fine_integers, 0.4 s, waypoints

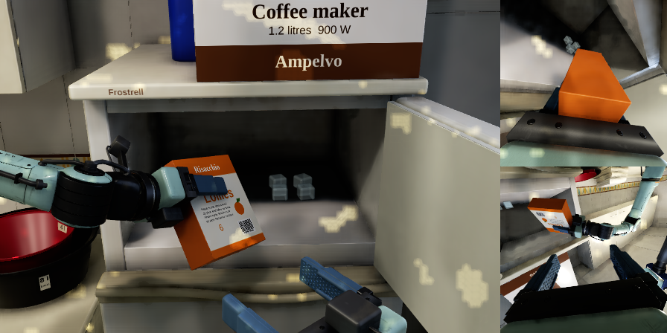R 302 -277 167, 12 99 7, -99 12 0, 94. L 450 3 144, 95 8 -32, 26 -77 59, 54. Camera -8 -549 455, 67 66 -35, 70 -72 -1
30169,-27696,16697,-10767,12082,11496,9398,44973,324,14368,21480,8454,15924,5426

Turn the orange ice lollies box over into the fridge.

30147,-27696,16705,-10770,12079,11497,9399,54802,7002,13249,22564,4421,21479,5202
